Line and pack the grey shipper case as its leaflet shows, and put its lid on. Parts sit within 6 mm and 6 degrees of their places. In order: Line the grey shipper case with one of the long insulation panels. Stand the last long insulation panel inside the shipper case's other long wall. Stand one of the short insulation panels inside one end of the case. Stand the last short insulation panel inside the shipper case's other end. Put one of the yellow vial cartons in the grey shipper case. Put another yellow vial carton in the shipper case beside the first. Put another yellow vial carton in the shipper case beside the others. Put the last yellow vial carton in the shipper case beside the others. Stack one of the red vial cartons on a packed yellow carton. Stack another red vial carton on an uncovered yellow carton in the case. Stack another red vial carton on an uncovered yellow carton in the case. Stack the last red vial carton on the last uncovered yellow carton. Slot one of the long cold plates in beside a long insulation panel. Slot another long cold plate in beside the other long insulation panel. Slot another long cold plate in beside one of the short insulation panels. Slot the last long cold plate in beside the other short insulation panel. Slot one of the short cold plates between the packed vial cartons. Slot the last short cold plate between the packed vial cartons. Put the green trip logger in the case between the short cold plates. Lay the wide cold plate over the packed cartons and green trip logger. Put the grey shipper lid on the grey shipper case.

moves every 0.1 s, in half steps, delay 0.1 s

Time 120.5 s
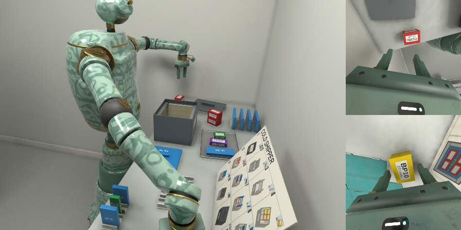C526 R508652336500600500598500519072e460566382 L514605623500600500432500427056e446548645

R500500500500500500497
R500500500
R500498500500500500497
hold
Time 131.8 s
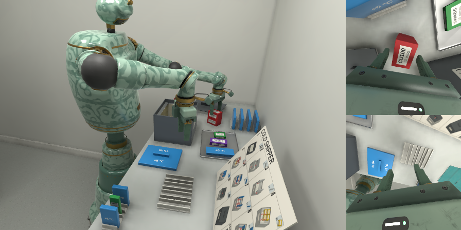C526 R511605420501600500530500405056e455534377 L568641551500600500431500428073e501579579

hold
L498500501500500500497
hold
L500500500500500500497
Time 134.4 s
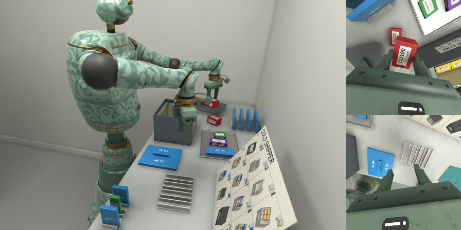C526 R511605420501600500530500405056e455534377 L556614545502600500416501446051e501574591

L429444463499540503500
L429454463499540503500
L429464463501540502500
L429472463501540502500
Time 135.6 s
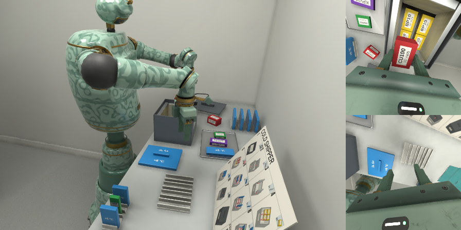C526 R511605420501600500530500405056e455533377 L517606524500600500402500521051e501571592

L498500501500500500500
hold
hold
hold
L498526501
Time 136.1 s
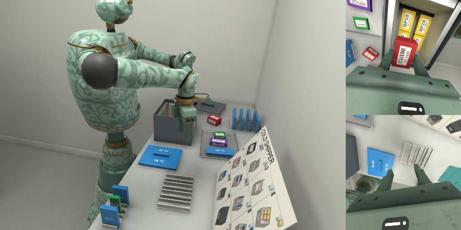C526 R511605420501600500530500405056e455533377 L517606524500600500402500521051e501571592

L497554504499502498500
L498570505e470566501
L500570504e465568497
L499566503
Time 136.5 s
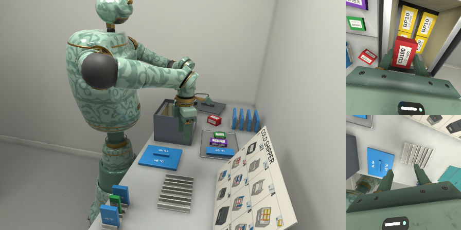C526 R511605420501600500530500405056e455534377 L517620525500600500402501522051e496583592

L499558498
L499552498
L501546497
L503532496
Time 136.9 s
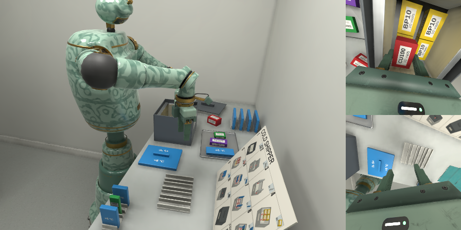C526 R511605420501600500530500405056e455533377 L517631525501600500402501522051e490592590

L503522496
L501510497
hold
hold
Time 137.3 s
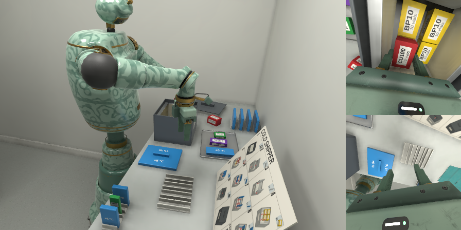C526 R511605420501600500530500405056e455533377 L518634524501600500402501522051e489594589

L498500501500500500505
hold
L500498500
L500486500
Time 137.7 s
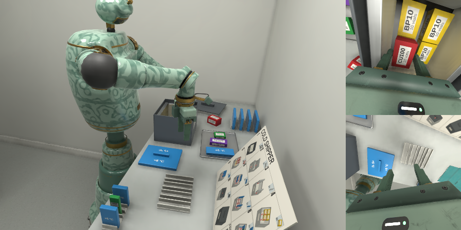C526 R511605420501600500530500405056e455533377 L518634524501600500402501522056e489594589

L500472500e510488502
L501446502
L501424502
L510410506500494500500
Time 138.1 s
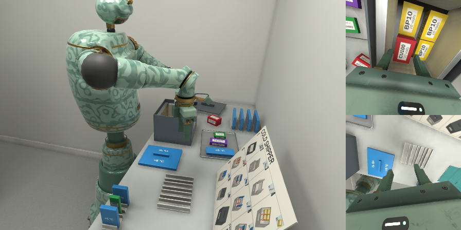C526 R511605420501600500530500405056e455533377 L518624524501600500402501522056e494587591

L524410513500486500504
L544430523500474500500e527440514
L560456533501466502500e512462512
L569476538501462502500e507476510
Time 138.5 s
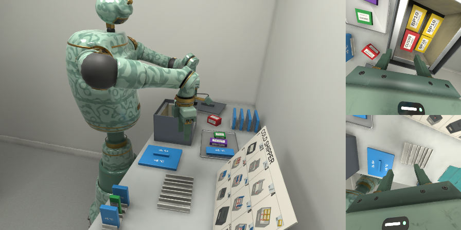C526 R511605420501600500530500405056e455534377 L526610529501600500400501505060e500574593

L570486539500460500505e503482507
L569496538500460500500
L569504538500460500500
L568516536500460500500
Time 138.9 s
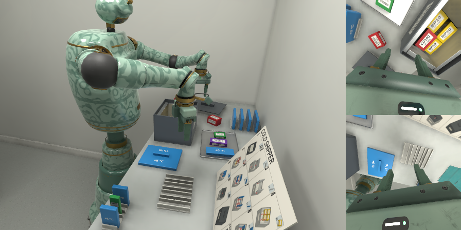C526 R511605420501600500530500405056e455533377 L541608537500600500403499476065e501571594

L569528538501460497505
L569542538501462497500
L568552536501462497500
L566568535501462497500
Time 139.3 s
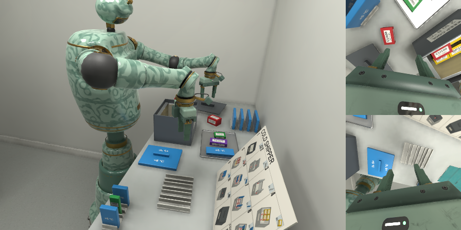C526 R511605420501600500530500405056e455533377 L556616545500600500414500449070e501573590

L561580535501464497504
L549596527500472500500
L536600520501480497500
L521594512501488497500
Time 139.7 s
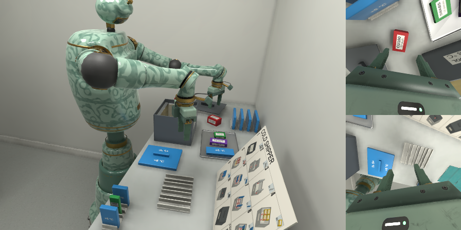C526 R511605420501600500530500405056e455533377 L567635551499600500427499432074e501577581

L509576505
L503544501
L500516500501500497500
hold
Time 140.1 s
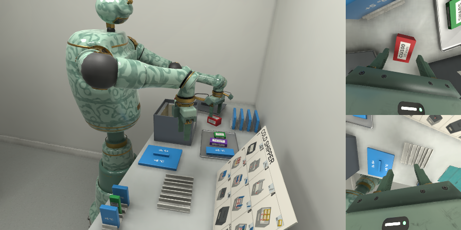C526 R511605420501600500530500405056e455533377 L568645551500600500428500430074e501580576

hold
L500510500
L502520499
L501524497
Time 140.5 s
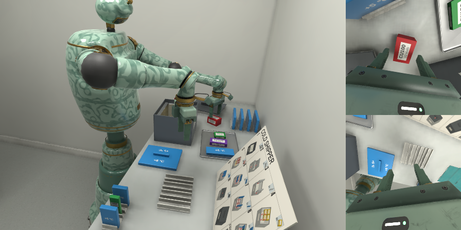C526 R511605420501600500530500405056e455533377 L568648551500600500428500430074e501580575

L501522497499500498500
L500518500
L498512501
hold
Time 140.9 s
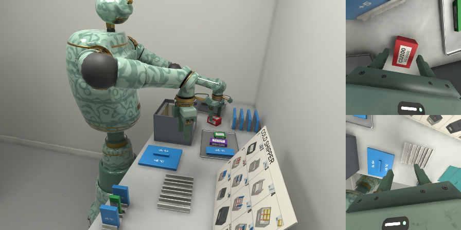C526 R511605420501600500530500405056e455533377 L568652551501600500429500430074e501581573

hold
L500498500500500500497
hold
L499498498500500500497
